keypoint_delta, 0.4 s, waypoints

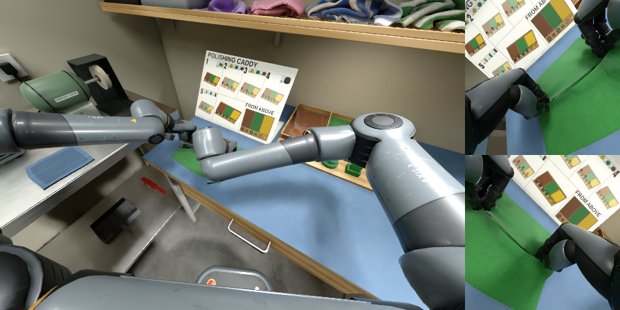R -35 461 381, 0 100 1, 39 -1 92, 0, tips 14 50 119, 24 50 125, 6 58 122, -13 50 121. L -176 461 469, 2 100 0, -63 1 -78, 0, tips 15 -36 124, 24 -50 125, 6 -53 124, -13 -48 120. Base. Head 5 49. Camera 1298, 0 75 66, 100 0 0

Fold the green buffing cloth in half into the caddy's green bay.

R500501501t507524486i498476487m500494497r500500500 L500501502497500494503500501t507461479i498524487m500509496r500500500 B500500500
